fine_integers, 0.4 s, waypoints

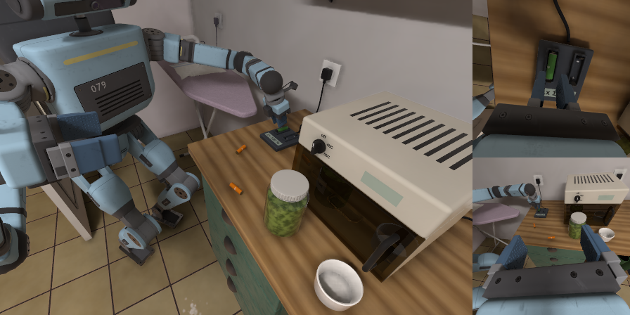R 592 -350 342, 36 91 -18, 93 -35 9, 94. L 679 257 75, 18 28 -94, 84 -54 0, 21. Camera 896 -491 525, -37 67 -64, 88 48 -1
59173,-34965,34152,-16079,-12010,-14159,9400,67933,25673,7471,-25853,-14061,-4472,2145

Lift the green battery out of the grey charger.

59191,-34961,34153,-16080,-12011,-14156,9400,68700,26912,5875,-27372,-14922,-782,2126
